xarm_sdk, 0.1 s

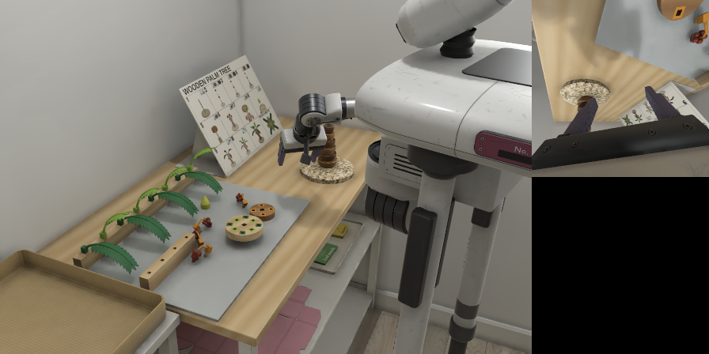R 654 -224 122, 44 -33 -84, 60 80 0, 84. Base. Camera -159 865 774, 57 -68 -46, -76 -64 -1
arm.set_servo_cartesian([654.2, -224.4, 122.0, 180.0, 33.1, 143.2])
arm.set_gripper_position(647)
base.move(0.0, 0.0, 0.0)

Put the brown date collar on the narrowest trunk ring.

arm.set_servo_cartesian([655.4, -171.5, 102.1, 180.0, 32.6, 141.2])
